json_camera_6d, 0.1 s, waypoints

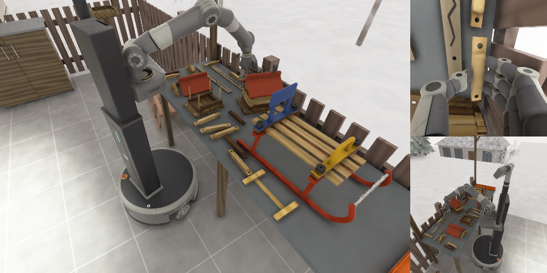R 308 -414 1544, 23 60 77, 82 -55 19, 18, tips 0 -22 175, 30 20 177, 0 19 177, -30 19 177. Base. Camera 867, -2 -72 -69
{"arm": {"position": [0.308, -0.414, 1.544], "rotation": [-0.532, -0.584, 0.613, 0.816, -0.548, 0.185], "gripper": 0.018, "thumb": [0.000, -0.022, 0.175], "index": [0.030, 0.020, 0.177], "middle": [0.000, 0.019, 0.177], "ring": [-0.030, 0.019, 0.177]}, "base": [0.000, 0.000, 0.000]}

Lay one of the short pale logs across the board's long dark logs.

{"arm": {"position": [0.269, -0.453, 1.470], "rotation": [-0.532, -0.585, 0.613, 0.817, -0.546, 0.188], "gripper": 0.003, "thumb": [0.000, 0.004, 0.163], "index": [0.030, 0.007, 0.173], "middle": [0.000, 0.006, 0.173], "ring": [-0.030, 0.006, 0.173]}, "base": [0.000, 0.000, 0.000]}
